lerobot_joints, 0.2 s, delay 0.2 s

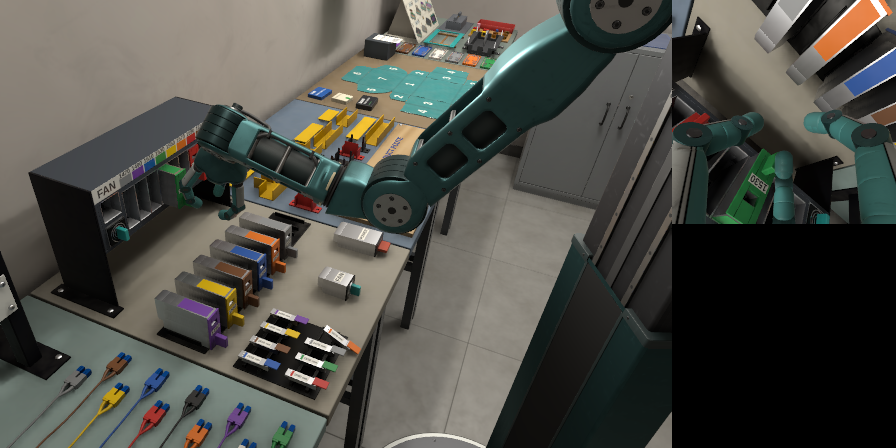R joints 18 27 81 -48 -83 -95, 553 -258 152, 28 -24 -93, 21 96 -19, 42, tips 0 -31 152, 26 15 152, -23 13 151. Torso joints 811. Base. Camera 395 551 684, -8 -81 -58, -100 4 7
{"j1.pos": 17.5, "j2.pos": 26.9, "j3.pos": 80.6, "j4.pos": -48.4, "j5.pos": -83.0, "j6.pos": -94.6, "grip.pos": 28, "thumb_x.pos": 0.0, "thumb_y.pos": -30.7, "thumb_z.pos": 152.2, "index_x.pos": 26.3, "index_y.pos": 15.2, "index_z.pos": 152.4, "middle_x.pos": -23.0, "middle_y.pos": 13.3, "middle_z.pos": 151.2, "t1.pos": 811.4, "forward.pos": 0.0, "left.pos": 0.0, "turn_left.pos": 0.0}

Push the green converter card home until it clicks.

{"j1.pos": 18.2, "j2.pos": 34.6, "j3.pos": 67.1, "j4.pos": -48.9, "j5.pos": -78.8, "j6.pos": -89.8, "grip.pos": 30, "thumb_x.pos": 0.0, "thumb_y.pos": -30.8, "thumb_z.pos": 152.2, "index_x.pos": 26.5, "index_y.pos": 15.5, "index_z.pos": 152.5, "middle_x.pos": -27.1, "middle_y.pos": 15.4, "middle_z.pos": 152.3, "t1.pos": 811.2, "forward.pos": 0.0, "left.pos": 0.0, "turn_left.pos": 0.0}
